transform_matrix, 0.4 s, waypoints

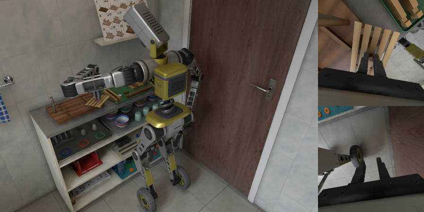R 81 -330 466, 0 0 -100, 0 -100 0, 30. L 348 286 908, 0 0 -100, -83 -56 0, 14. Base. Camera -987 820 1743, 65 -52 -55, -62 -78 0
right matrix: 1.000 0.000 0.002 0.081 0.000 -1.000 0.000 -0.330 0.002 0.000 -1.000 0.466; gripper: 0.030
left matrix: 0.562 -0.827 -0.001 0.348 -0.827 -0.562 -0.003 0.286 0.002 0.002 -1.000 0.908; gripper: 0.014
base: 0.000 0.000 0.000

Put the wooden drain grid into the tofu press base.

right matrix: 1.000 0.000 0.002 0.081 0.000 -1.000 -0.001 -0.330 0.002 0.001 -1.000 0.466
left matrix: 0.325 -0.946 -0.004 0.369 -0.946 -0.325 0.001 0.360 -0.002 0.003 -1.000 0.909; gripper: 0.000
